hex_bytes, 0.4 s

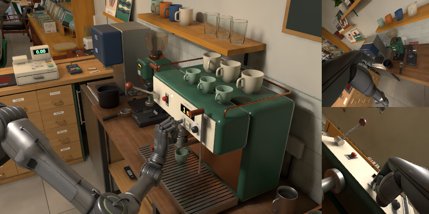R 74 634 1108, 80 -31 51, -44 -89 15, 0, tips 25 52 95, 21 55 148, 7 52 89, -12 48 79, -26 46 71. L -521 203 1526, 0 100 0, -32 0 -95, 114, tips 18 13 147, 25 -124 148, 5 -124 149, -15 -125 145, -33 -123 122. Camera 978, 0 45 89, 100 1 0

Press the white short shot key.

7F983D73A800801800FFF8008008008088108068008008008008008008008008008057F68058008007FF000800800800800800800800800800800800800800800800
